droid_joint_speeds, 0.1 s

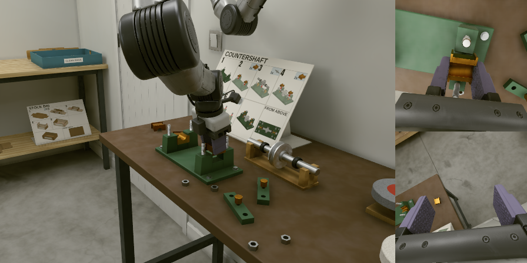R joints 35 1 8 94 48 -108 127, 593 -162 454, 25 72 -64, 94 -34 -1, 94. L joints -41 17 -43 112 -11 -57 135, 24 50 85, 10 -25 -96, -100 0 -10, 36. Torso joints 754. Base. Camera -651 594 437, 76 -55 -34, -58 -81 2

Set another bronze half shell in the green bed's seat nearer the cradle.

[0.01, 0.00, 0.00, -0.01, 0.00, 0.00, 0.00, 0.00, 0.09, -0.03, 0.01, -0.04, 0.20, -0.16, -0.06, 1.00, 0.000, 0.000, 0.000, 0.00]
